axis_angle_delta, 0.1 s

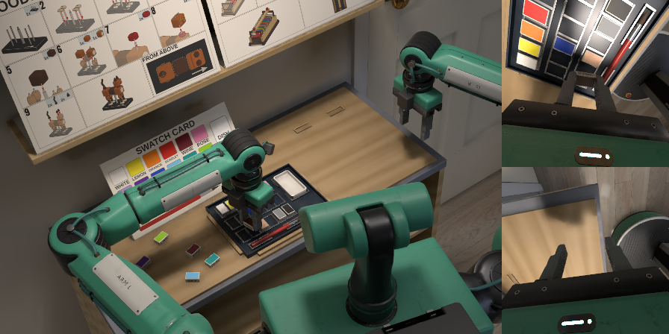R 587 -360 120, -1 0 -100, -97 -26 1, 60. L 516 69 55, -1 1 -100, -87 -50 0, 29. Base. Camera -605 333 1331, 70 -17 -70, -32 -95 -8

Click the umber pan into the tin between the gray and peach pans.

right position: 0.0 0.0 0.0
left position: 1.0 -3.7 -0.1; rotation: -0.03 -0.04 -1.00 9.0; gripper: 1.8
base: 0.0 0.0 0.0
